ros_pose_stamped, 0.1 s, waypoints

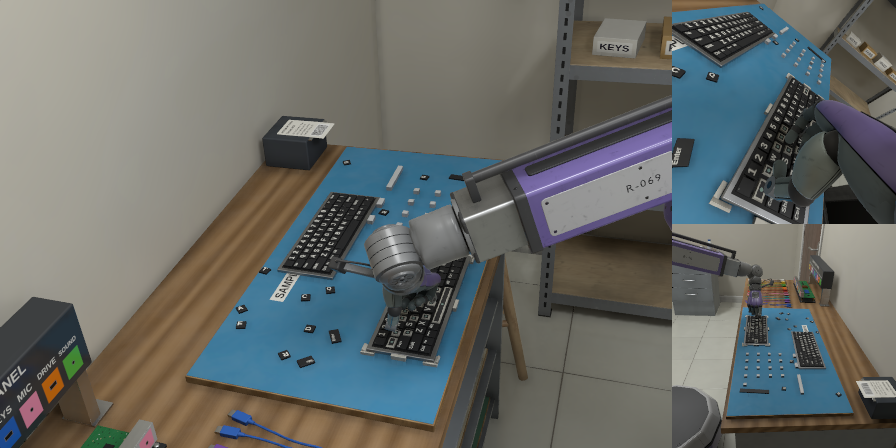R 548 -65 45, 9 -2 -100, -36 -93 -2, 10, tips 17 26 105, 17 68 105, 7 35 80, -8 30 74, -18 31 65. Base. Camera 570 942 872, 5 -84 -54, -100 -1 -8
pose: {position: {x: 0.5480, y: -0.0654, z: 0.0448}, orientation: {x: 0.982, y: -0.182, z: 0.048, w: 0.000}}
gripper: {position: 0.0101}
thumb: {thumb_x: 0.0173, thumb_y: 0.0263, thumb_z: 0.1046}
index: {index_x: 0.0174, index_y: 0.0681, index_z: 0.1054}
middle: {middle_x: 0.0067, middle_y: 0.0346, middle_z: 0.0798}
ring: {ring_x: -0.0082, ring_y: 0.0300, ring_z: 0.0743}
little: {little_x: -0.0177, little_y: 0.0315, little_z: 0.0647}
base: {forward: 0.0000, left: 0.0000, turn_left: 0.000}

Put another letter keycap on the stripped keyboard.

pose: {position: {x: 0.5477, y: -0.0659, z: 0.0461}, orientation: {x: 0.982, y: -0.182, z: 0.048, w: 0.000}}
gripper: {position: 0.0117}
thumb: {thumb_x: 0.0173, thumb_y: 0.0263, thumb_z: 0.1037}
index: {index_x: 0.0169, index_y: 0.0688, index_z: 0.1055}
middle: {middle_x: 0.0067, middle_y: 0.0359, middle_z: 0.0836}
ring: {ring_x: -0.0082, ring_y: 0.0306, ring_z: 0.0764}
little: {little_x: -0.0173, little_y: 0.0322, little_z: 0.0698}
